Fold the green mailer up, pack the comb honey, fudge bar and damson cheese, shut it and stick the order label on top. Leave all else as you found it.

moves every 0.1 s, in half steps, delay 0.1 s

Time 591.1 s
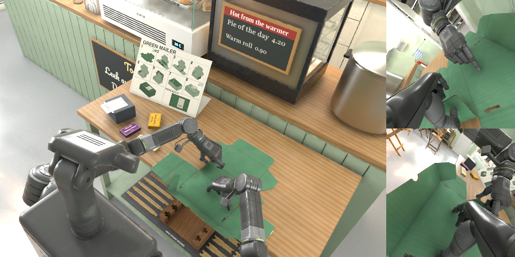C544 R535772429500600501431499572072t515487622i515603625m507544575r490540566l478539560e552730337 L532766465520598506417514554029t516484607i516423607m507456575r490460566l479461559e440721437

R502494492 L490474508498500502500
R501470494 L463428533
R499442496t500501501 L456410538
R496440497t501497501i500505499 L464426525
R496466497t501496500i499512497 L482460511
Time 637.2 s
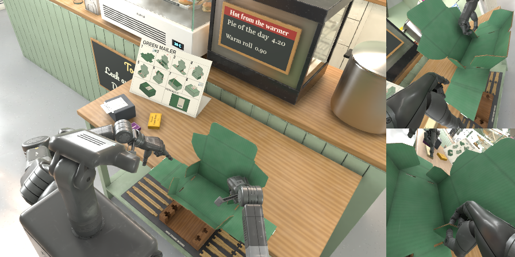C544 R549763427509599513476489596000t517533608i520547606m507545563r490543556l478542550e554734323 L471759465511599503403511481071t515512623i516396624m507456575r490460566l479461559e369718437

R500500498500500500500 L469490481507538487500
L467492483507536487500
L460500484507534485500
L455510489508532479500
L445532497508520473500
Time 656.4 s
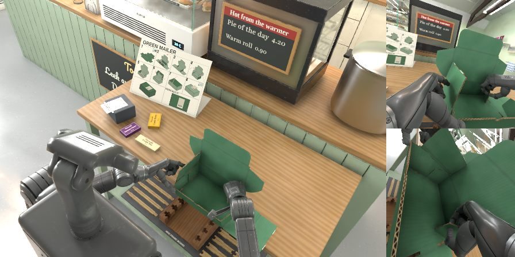C544 R548765426521593529474477594000t516534607i520548607m507546562r490543556l478542550e552739314 L496753440581555479458529414064t516508623i515402625m507456575r490460566l479461559e375751402

Li501503501e521522466
Lt502499500e527526457
Lt501500499e526522462
hold
Lt501500500
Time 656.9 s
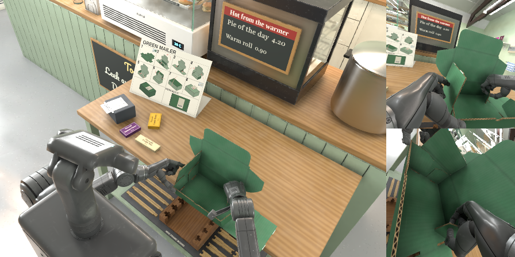C544 R548765426521593529474477594000t516534607i520548607m507546562r490543556l478542550e552739314 L496753440581555479458529414064t517509623i515403626m507456575r490460566l479461559e379755394

Lt503500500i501501500
Lt501499500
hold
Lt500499500
hold
Li501502501
hold
Li501503501
L510504502498504498500
L516506509496508491500i501502500
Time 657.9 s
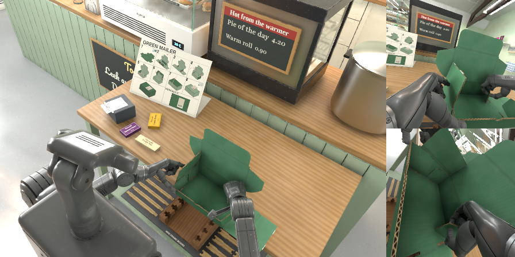C544 R548765426521593529474477594000t516534607i520548607m507546562r490543556l478542550e552739314 L496753440581555479458529414064t519509622i515403626m507456575r490460566l479461559e380756393

L522506513494514489500t500499500
L527506510496522489500i502500500
L530504502500530492500
L530502494501534494500t499501501i503502501
L524502491503530505500t498501501i503504502
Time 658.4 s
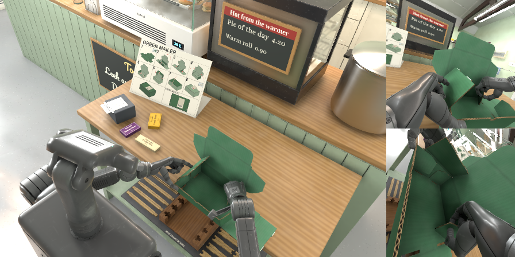C544 R548765426521593528474477594000t516534607i520548607m507546562r490543556l478542550e552739314 L500753441582546466448533421065t518509622i514401625m507456575r490460566l479461559e376748409

L518506491508518522500t498499501i503506502e512466553
L517506489512508533500t498497501i502507502
L516506491513504537500t498496500
L516506493512502539500t499498500
L515506495512500539500
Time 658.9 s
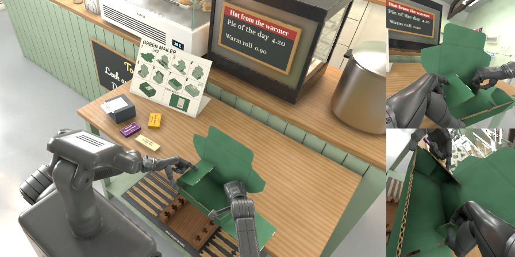C544 R549765426521593529474477594000t516534607i520548607m507546562r490543556l478542550e552739314 L503753440567564463435527429065t515509623i517401626m507456575r490460566l479461559e379742421

L513508495513498537500t500499501i500505501
L513512495512498539500i499504500
L513514495512498539500t501498500i499503500
L511514496510498539500
L509514498510496539500t502498500i498503501
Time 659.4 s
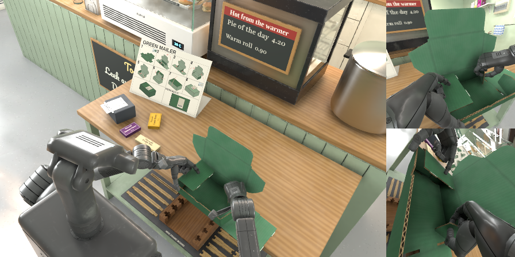C544 R549765426521593529474477594000t516534607i520548607m507546562r490543556l478542550e552739314 L504754439545585474431515429065t514509623i517402626m507456575r490460566l479461559e390742425

L508514500510494541500
L506514499510492541500
L504516501508490538500i498504500
L502516502506490532500t502499500i497503500
L499516504502492521500
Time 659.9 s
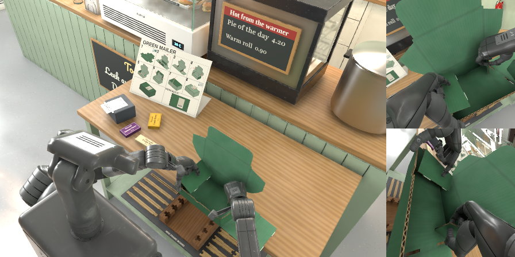C544 R549765426521593529474477594000t516534607i520548607m507546562r490543556l478542550e552739314 L505755439520597486433503426065t515509623i517402626m507456575r490460566l479461559e405740430

L497518505i496503500
Lt502499500
Li495504500
hold
Lt502499500i495505500
L494518507
Li495506501
Li495507501
hold
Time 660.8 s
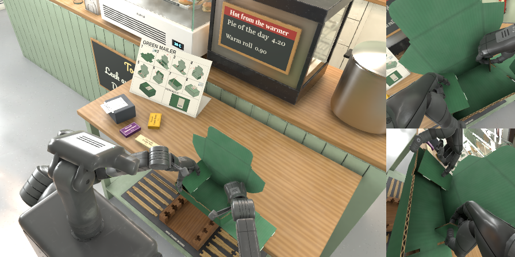C544 R549765425521593529474477594000t516534607i520548607m507546562r490543556l478542550e552739314 L505755438516598488434502425065t517509622i516401625m507456575r490460566l479461559e408740431

Li495508501
hold
hold
Li495508501
hold
Li495507501
Li494507500
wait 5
